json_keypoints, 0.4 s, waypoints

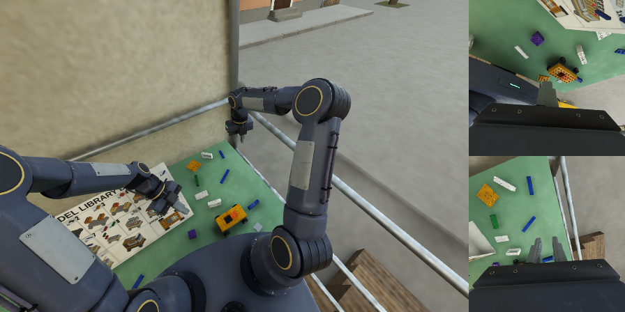R 544 -229 234, -1 0 -100, 4 -100 0, 22. L 318 72 185, -37 -45 -81, 77 -64 0, 0. Base. Camera 44 -26 804, 58 -21 -79, -34 -94 0
{"right": {"points": [545.6, -229.3, 353.6, 543.4, -208.6, 233.6, 545.0, -250.1, 233.6]}, "left": {"points": [362.7, 125.5, 282.8, 325.6, 65.6, 185.2, 310.2, 78.4, 185.2]}, "base": [0.0, 0.0, 0.000]}

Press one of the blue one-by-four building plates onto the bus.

{"right": {"points": [625.3, -195.9, 277.7, 623.8, -174.7, 157.7, 626.0, -216.2, 157.6]}, "left": {"points": [324.7, 68.8, 198.5, 307.4, -13.3, 112.1, 288.5, -6.8, 112.0]}}
